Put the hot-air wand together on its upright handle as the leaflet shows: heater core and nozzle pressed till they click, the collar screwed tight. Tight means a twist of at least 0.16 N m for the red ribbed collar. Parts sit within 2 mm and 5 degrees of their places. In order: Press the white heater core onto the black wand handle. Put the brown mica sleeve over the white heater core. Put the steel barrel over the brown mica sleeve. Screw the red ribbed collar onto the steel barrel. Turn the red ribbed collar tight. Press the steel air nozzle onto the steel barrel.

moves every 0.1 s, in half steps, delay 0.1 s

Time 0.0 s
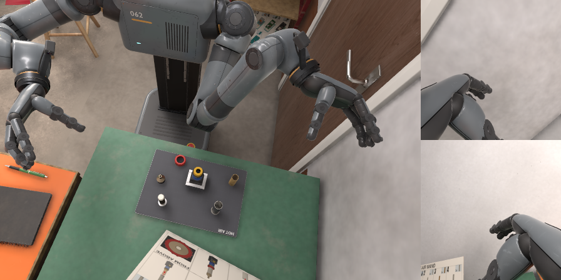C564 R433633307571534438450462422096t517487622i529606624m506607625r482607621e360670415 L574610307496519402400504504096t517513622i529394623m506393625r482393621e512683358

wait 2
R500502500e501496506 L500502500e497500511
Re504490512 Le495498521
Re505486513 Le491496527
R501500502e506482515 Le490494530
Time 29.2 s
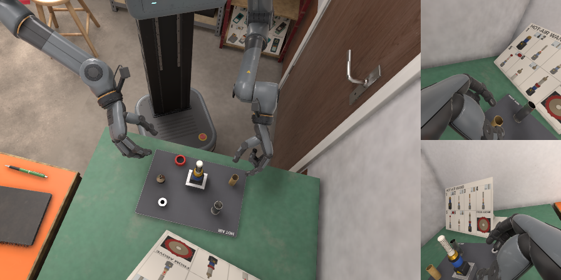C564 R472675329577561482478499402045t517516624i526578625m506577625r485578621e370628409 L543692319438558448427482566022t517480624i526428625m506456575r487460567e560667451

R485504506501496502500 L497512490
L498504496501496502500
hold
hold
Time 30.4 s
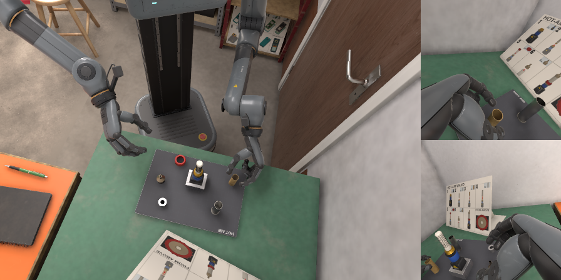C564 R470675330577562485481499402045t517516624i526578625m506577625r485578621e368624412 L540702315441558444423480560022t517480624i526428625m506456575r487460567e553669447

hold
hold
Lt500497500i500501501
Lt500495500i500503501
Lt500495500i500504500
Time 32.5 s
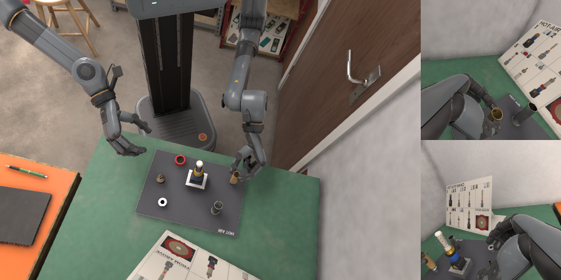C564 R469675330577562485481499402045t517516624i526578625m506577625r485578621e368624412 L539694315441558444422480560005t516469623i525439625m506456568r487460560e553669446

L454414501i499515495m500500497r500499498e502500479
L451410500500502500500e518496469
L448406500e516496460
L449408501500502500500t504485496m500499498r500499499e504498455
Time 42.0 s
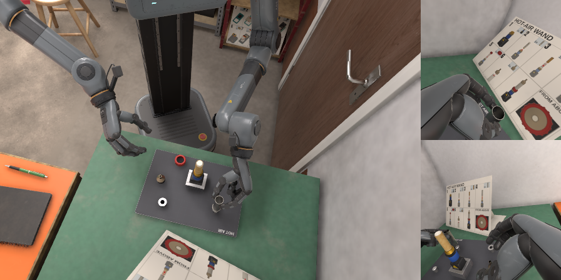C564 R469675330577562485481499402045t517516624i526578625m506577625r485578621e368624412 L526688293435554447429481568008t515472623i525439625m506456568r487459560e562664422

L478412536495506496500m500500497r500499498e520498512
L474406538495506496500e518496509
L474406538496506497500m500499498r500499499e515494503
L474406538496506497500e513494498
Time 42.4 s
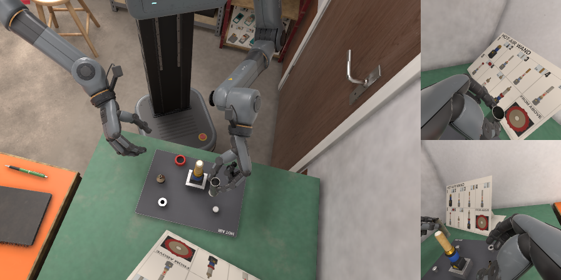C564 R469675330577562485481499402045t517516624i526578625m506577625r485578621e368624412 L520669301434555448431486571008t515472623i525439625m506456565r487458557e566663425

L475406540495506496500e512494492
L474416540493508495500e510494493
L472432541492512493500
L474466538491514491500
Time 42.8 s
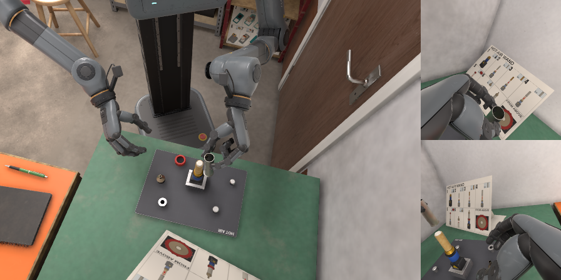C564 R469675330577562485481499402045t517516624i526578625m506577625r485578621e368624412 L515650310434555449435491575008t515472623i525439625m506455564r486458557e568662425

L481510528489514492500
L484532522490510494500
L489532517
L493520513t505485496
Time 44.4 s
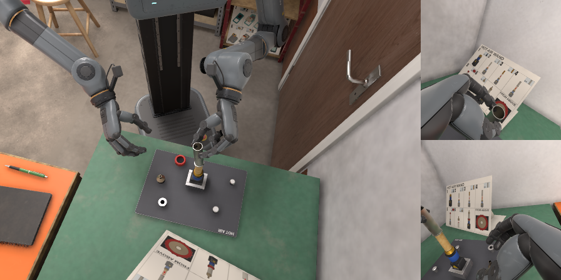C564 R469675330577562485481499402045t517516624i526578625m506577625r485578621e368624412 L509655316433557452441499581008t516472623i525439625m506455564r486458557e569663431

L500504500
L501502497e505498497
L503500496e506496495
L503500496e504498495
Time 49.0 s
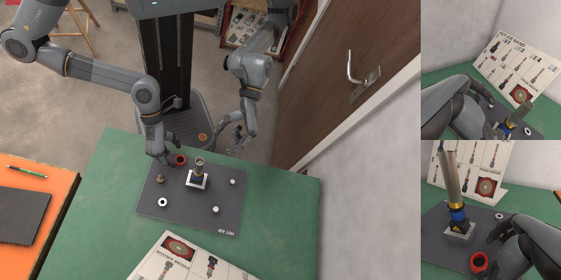C564 R490704331548587493473508404033t517512624i526579625m506544575r487540567e389649388 L528671332431559457441489580028t517484623i526424625m506456574r487460565e578658455

Rt499501500i500500499m500501500r500500499 L538518552493500490500
R500500500500500500500t500504500i500498500m500500499 L528514537495500494500
R500500500t499500500i500503500m500500501r500500501 L520510526496500497500
Rr500500501 L512506514
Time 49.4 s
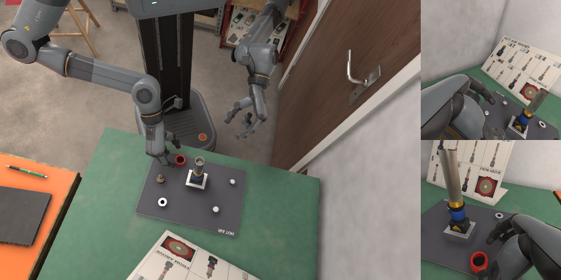C564 R490704331548588494473508404030t517514624i526577624m506544575r487540566e389649387 L536675344436561454440497580028t517484623i526424625m506456574r487460566e579652472

Ri500502500 L503502505499500498500
hold
hold
R506508499
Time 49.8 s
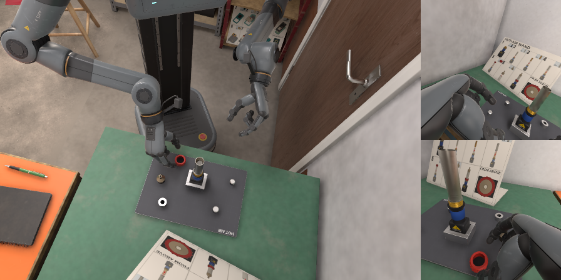C564 R490704331548587493473508404031t516514624i526578625m506544575r487540567e389649388 L537676346437562453440499580028t517484623i526424625m506456574r487460566e578651474

R514516497
R516522496
R513526495
R508524498
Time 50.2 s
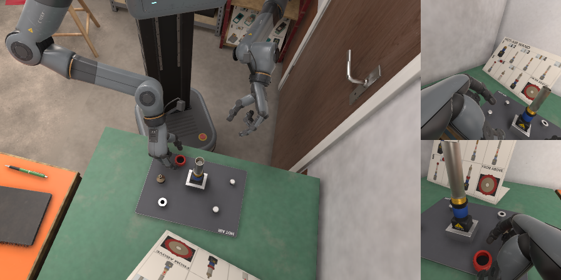C564 R492707330548588493473508404031t516514624i526578625m506544575r487540567e392652387 L537676346437562453440499580028t517484623i526424625m506456574r487460566e578651474

R504520500
hold
R500504500
hold
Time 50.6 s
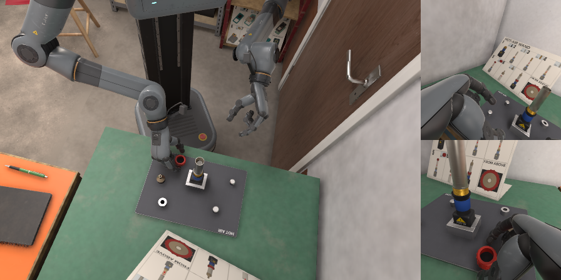C564 R493711330548587493473508404031t516514624i526578625m506544575r487540567e394653388 L537676346437562453440499580028t517484623i526424625m506456574r487460566e578651474

hold
Rt501503500i500498500
Rt501505500i500495500
Rt500505500
Rt500504500i500496500
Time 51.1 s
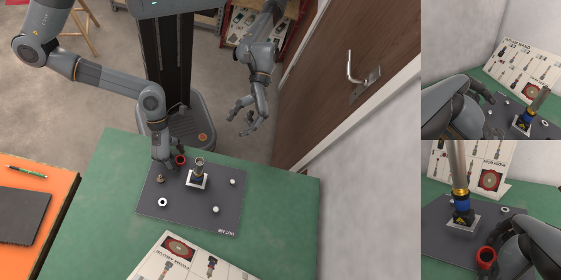C564 R493711330548587493473508404028t517516624i526576625m506544575r487540567e394653388 L537676346437562453440499580028t517484623i526424625m506456574r487460566e578651474

Rt500504500i500496500
Rt500504500i500496500
Rt500504500i500496500
Rt500500499i500500501
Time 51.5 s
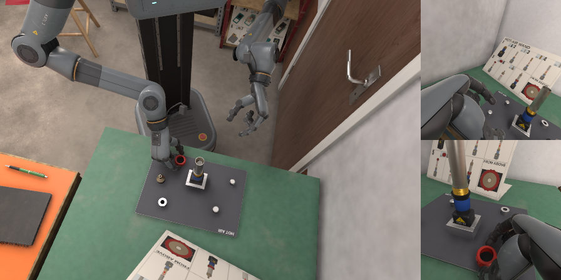C564 R493711330548587493473508404021t517520624i526571625m506544575r487540567e394653388 L537676346437562453440499580028t517484623i526424625m506456574r487460566e578651474

Rt501505499i500495499m500500499r500500499
Rt501510498i499490497m500500497r500500497
R500498500t501514498i499486496
R500484500i499488497m500500497r500500497
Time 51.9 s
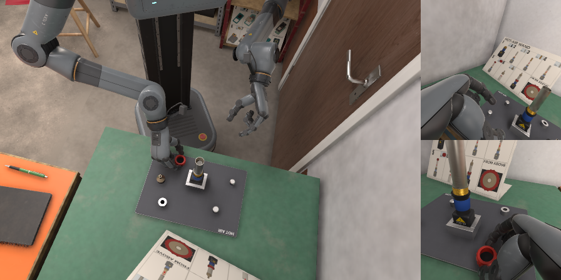C564 R493711330548587493473508404019t517522623i526570625m506544574r487540566e394653388 L537676346437562453440499580028t517484623i526424625m506456574r487460566e578651474

R502468499t502515497i499487497m500500497r500500497e493492490
R502452495497496499500m500500497r500500497e488486481
R503438487497492499500t503514497m500500497r500500497e484480477
R503422480496488500500m500500497r500500497e483474471
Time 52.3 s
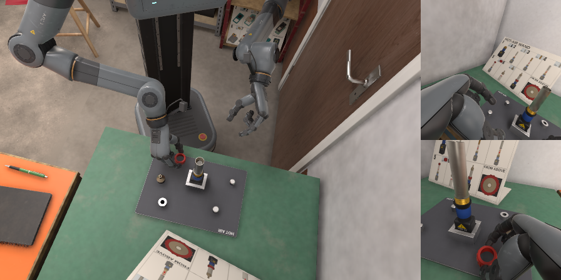C564 R493705329548587493474507404017t515523623i526569625m506544570r487541562e392652386 L537676346437562453440499580028t517484623i526424625m506456574r487460566e578651474

R505410475496484500500e483466462
R506404472496482500500i499486496m500500497r500501497e483462457
R506400472494482501500e484458456
R506400472494480501500m500500497e486456455
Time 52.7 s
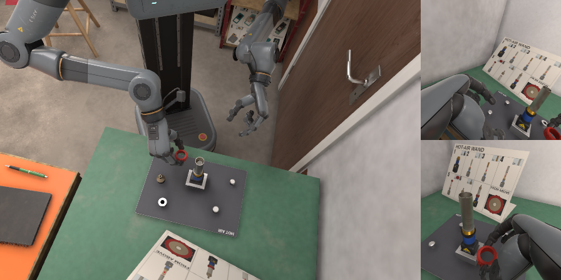C564 R495686324549587496484504401017t516523623i526569625m506544567r487541559e388645378 L537676346437562453440499580028t517484623i526424625m506456574r487460566e578651474

R509402473494478501500m500501498r500501499e486454455
R514412475493476499500e492454457
R519426475493474499500
R525450478491472500500
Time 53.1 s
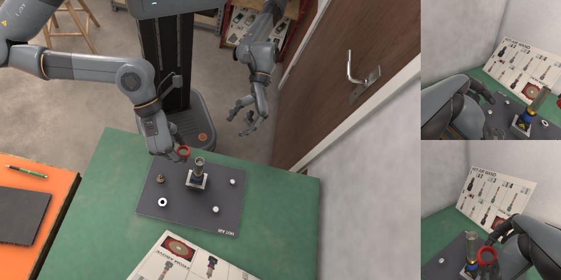C564 R497666319549587499501499400018t516523623i526569625m506545564r487542557e386635369 L537676346437562453440499580028t517484623i526424625m506456574r487460566e578651474

R529472483491468500500
R535492484491468500500
R535504484490472498500
R527512486493482499500
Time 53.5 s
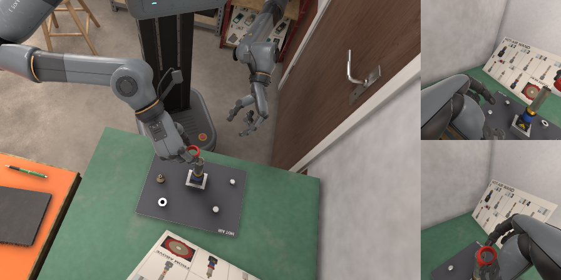C564 R503658315548587505523493403018t516523623i526569625m506545564r486542557e387630362 L537676346437562453440499580028t517484623i526424625m506456574r487460566e578651474

R514518488497492499500t504513497m500500499r500501500
R505514493
R502504499
hold
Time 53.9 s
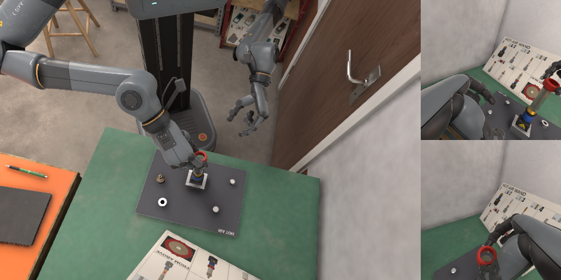C564 R507661312548587507532490406018t517523623i526569625m506545563r486543557e390631360 L537676346437562453440499580028t517484623i526424625m506456574r487460566e578651474

hold
R499502498
R500506496
R499510498
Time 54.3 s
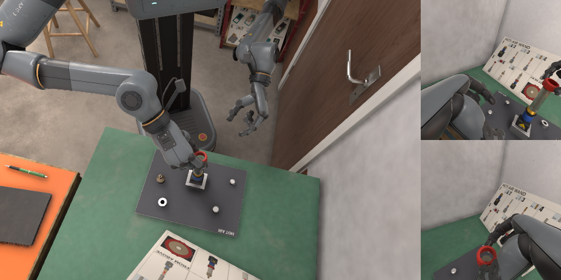C564 R507662312548587506531489406018t517522623i526569625m506545563r486543557e390631360 L537676346437562453440499580028t517484623i526424625m506456574r487460566e578651474

R500512500
R500512500
R500512500
R500512500
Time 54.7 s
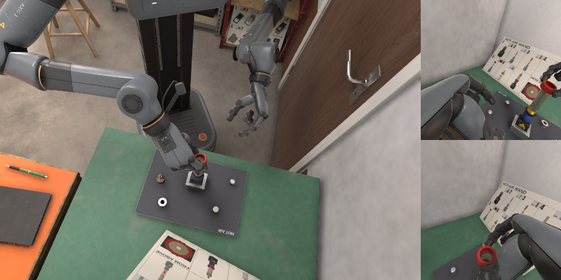C564 R507664312548587506531489406018t517522623i526569625m506545563r486543557e390632361 L537676346437562453440499580028t517484623i526424625m506456574r487460566e578651474

R500508500
R500504500
R500502500
R501502497
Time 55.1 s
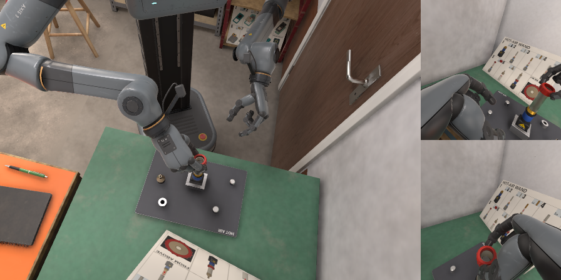C564 R507666312548587506531490406018t517522623i526569625m506545563r486543557e390633362 L537676346437562453440499580028t517484623i526424625m506456574r487460566e578651474

R502500495
R502500495
R502500495
R501502497504500503500
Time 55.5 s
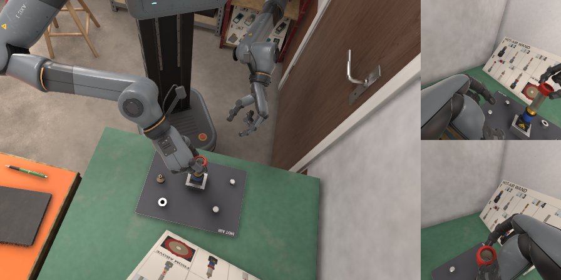C564 R507666311548587506531490406018t517522623i526569625m506545563r486543557e390633361 L537676346437562453440499580028t517484623i526424625m506456574r487460566e578651474

R500502500508500503500
R500504500513500504500
R499506498517500507500e506478477
R500506500519500506500
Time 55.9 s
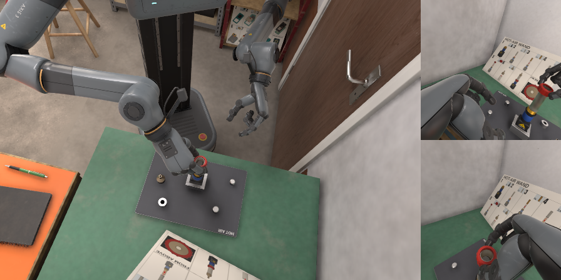C564 R507667311546588513532497405018t517522623i526569625m506545563r486543557e391632359 L537676346437562453440499580028t517484623i526424625m506456574r487460566e578651474

R501506502516500505500
R499506503
R498504501503500501500
R498502501
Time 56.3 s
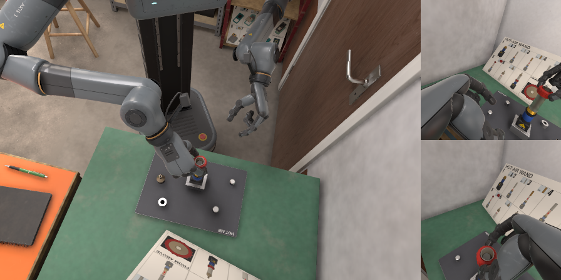C564 R507668312543588521531507405018t517522623i526569625m506545563r486543557e393629356 L537676346437562453440499580028t517484623i526424625m506456574r487460566e578651474

hold
hold
R502504499500492500500
R501510497500480500500
R503514496500464500500
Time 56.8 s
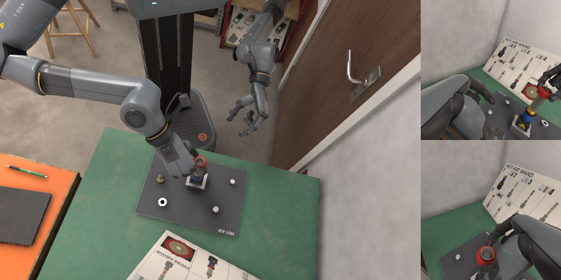C564 R507669312543588522534507406018t517522623i526569625m506545563r486543557e393629356 L537676346437562453440499580028t517484623i526424625m506456574r487460566e578651474

R504514495500448500500
R505514493500434500500
R506512490500424500500
R507510492500418500500
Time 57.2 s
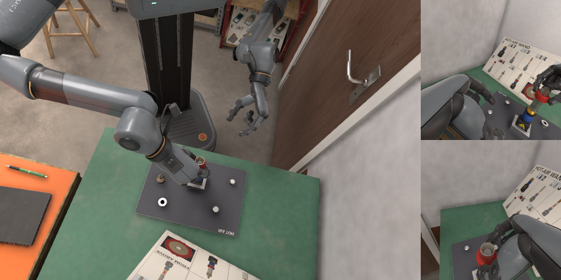C564 R508673311529588538570508429018t517522623i526569625m506545563r486543557e397619347 L537676346437562453440499580028t517484623i526424625m506456574r487460566e578651474

R512508496500414500500
R514508497500408500500
R516510501500396500500
R516512505500388500500
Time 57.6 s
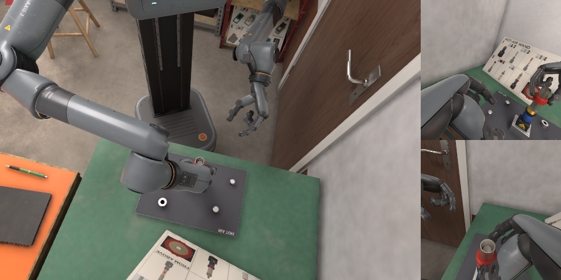C564 R509675310504588548597508478018t517522623i526569625m506545563r486543557e410620340 L537676346437562453440499580028t517484623i526424625m506456574r487460566e578651474

R515512508501386502500
R513512509501390502500
R510512511499400503500
R505512511499412503500
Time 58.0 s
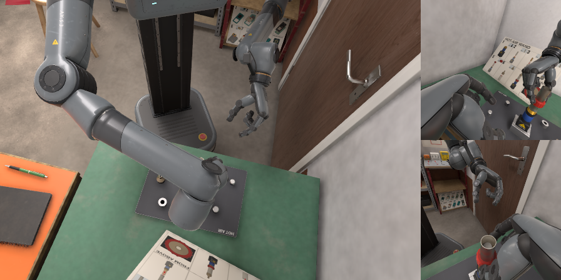C564 R511678311468588536582507557018t517522623i526569625m506545563r486543557e442620334 L537676346437562453440499580028t517484623i526424625m506456574r487460566e578651474

R505512509499426503500
R502514508499442503500
R501514506499460503500
R500514504498476501500
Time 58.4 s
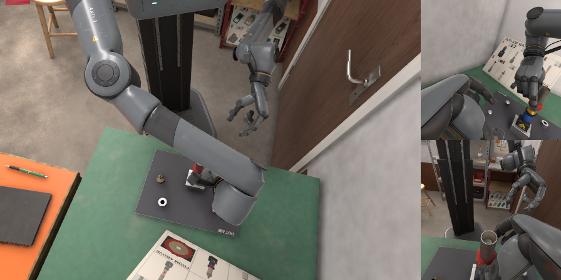C564 R511680312454588513540507591018t517522623i526569625m506545563r486543557e463618338 L537676346437562453440499580028t517484623i526424625m506456574r487460566e578651474

R500512500
R498512501e510498502
R500512500e510494502
R500510500e507496501
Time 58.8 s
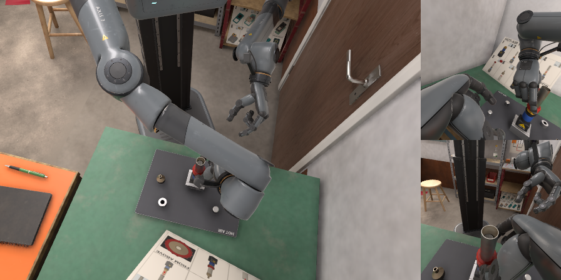C564 R511683312452588508530508595018t517522623i526569625m506545563r486543557e466618339 L537676346437562453440499580028t517484623i526424625m506456574r487460566e578651474

hold
hold
R500504500500500500500
hold
R500504500500506500500
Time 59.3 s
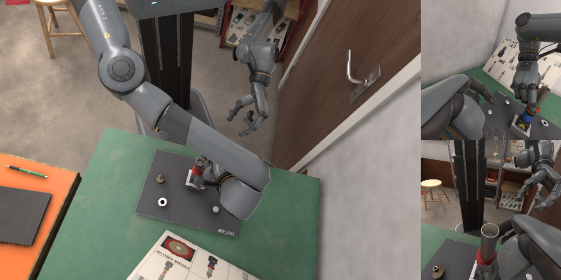C564 R511684312452587508530508595018t518522623i526569624m506545563r486543557e467617339 L537676346437562453440499580028t517484623i526424625m506456574r487460566e578651474

R498504496500522500500
R496504493501540502500
R495504491500560500500t501514497
R494504492500574500500e405514477
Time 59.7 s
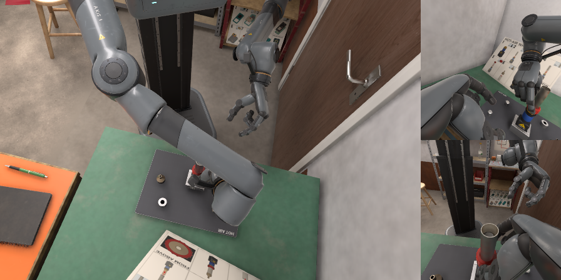C564 R511684312454587517549509587018t518522623i526569624m506545563r486543557e464617338 L537676346436562453440499580028t517484623i526424625m506456574r487460566e578651474

R491504491500584500500e384518483
R491504491499590498500e370518492 L499500498
R489502492501592497500e363516505
R488504495501592497500
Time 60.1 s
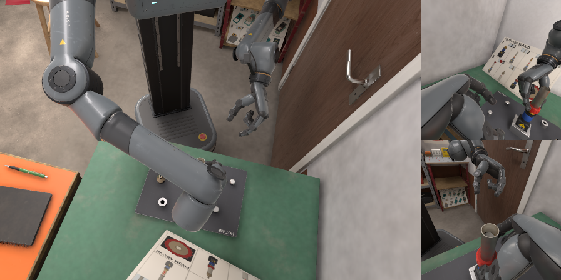C564 R510684311473587540590509542018t517522623i526569624m506545563r486543557e441620334 L537676346436562453440499580028t517484623i526424625m506456574r487460566e578651474

R487504497499592498500
R486504498500592500500
R487506500502590499500
R488506504499588498500e406480539
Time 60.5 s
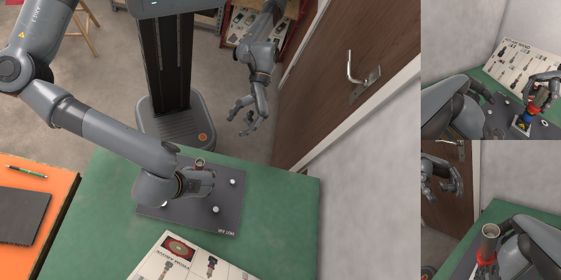C564 R509684310504588548597509476018t516522623i526569624m506545563r486543557e414622339 L537676346436561453440499580028t517484623i526424625m506456574r487460566e578651474

R488504506499582498500
R490504507501574497500
R493506508501572497500
R494504510501572497500
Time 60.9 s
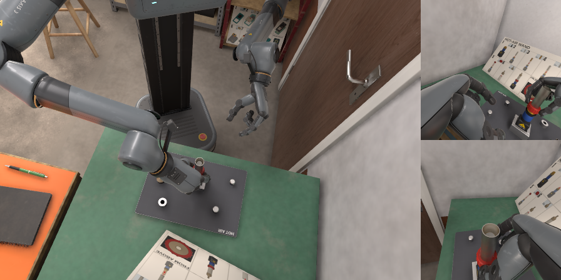C564 R508684311530588537568508427018t516522623i526569624m506545563r486543557e398619346 L537676346436562453440499580028t517484623i526424625m506456574r487460566e578651474

R495504512500576500500
R497504511500582500500
R497504511499588498500
R497502511499592498500
